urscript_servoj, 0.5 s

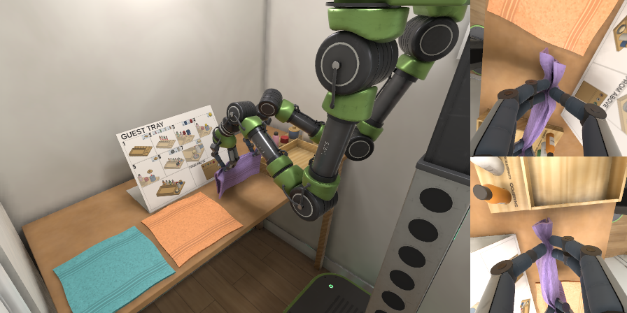R joints -38 15 106 -24 -88 -148, 502 56 126, 0 0 -100, -100 0 0, 3, tips 0 -10 142, 12 9 145, -12 11 145. L joints -4 2 123 -12 -86 -164, 502 212 126, 1 0 -100, 97 26 0, 1, tips 0 10 141, 12 -7 145, -12 -11 145. Torso joints 638. Base. Camera -174 798 677, 63 -59 -50, -69 -72 -2
servoj([-0.6694, 0.2545, 1.8553, -0.4108, -1.5276, -2.5774]) # right
rq_move(248) # right
set_thumb([0.000, -0.010, 0.142]) # right
set_index([0.012, 0.009, 0.145]) # right
set_middle([-0.012, 0.011, 0.145]) # right
servoj([-0.0761, 0.0278, 2.1483, -0.2127, -1.5003, -2.8643]) # left
rq_move(252) # left
set_thumb([0.000, 0.010, 0.141]) # left
set_index([0.012, -0.007, 0.145]) # left
set_middle([-0.012, -0.011, 0.145]) # left
set_torso([0.638])
set_base([0.000, 0.000, 0.0000])

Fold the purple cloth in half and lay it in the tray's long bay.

servoj([-0.7216, 0.1643, 1.8860, -0.4548, -1.4711, -2.5155]) # right
rq_move(255) # right
set_thumb([0.000, 0.007, 0.133]) # right
set_index([0.012, -0.007, 0.138]) # right
set_middle([-0.012, -0.005, 0.138]) # right
servoj([-0.0881, -0.0894, 2.1828, -0.2197, -1.4019, -2.8431]) # left
rq_move(255) # left
set_thumb([0.000, -0.006, 0.134]) # left
set_index([0.012, 0.009, 0.137]) # left
set_middle([-0.012, 0.004, 0.138]) # left
set_base([0.000, 0.000, 0.0001])
